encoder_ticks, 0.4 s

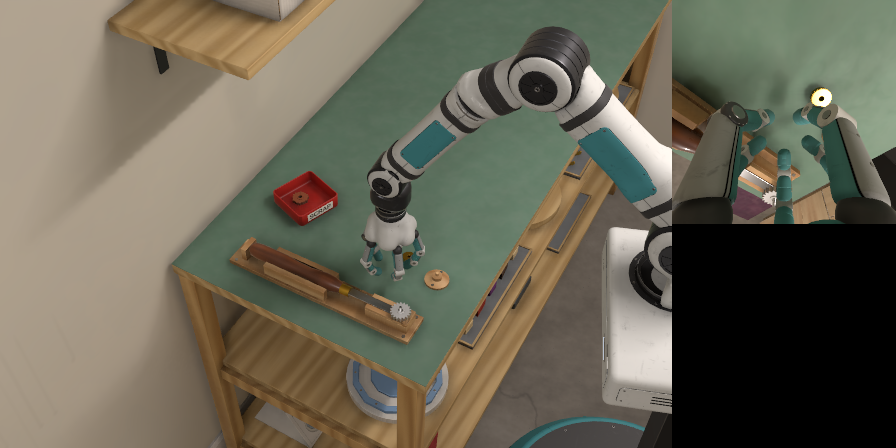R joints 16 41 105 0 34 -167, 560 -144 52, 0 0 -100, -88 48 0, 46, tips 0 -31 147, 30 -10 147, 19 25 146, -18 25 147, -30 -10 147. Torso joints 760. Base. Camera 374 995 1393, 17 -66 -73, -98 -20 -5
2231,2515,3243,2047,2433,145,46,0,-31,147,30,-10,147,19,25,146,-18,25,147,-30,-10,147,760,0,0,2048

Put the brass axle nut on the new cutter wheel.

2241,2512,3248,2046,2431,147,47,0,-32,147,29,-10,147,19,25,147,-18,25,147,-30,-10,147,760,0,0,2048
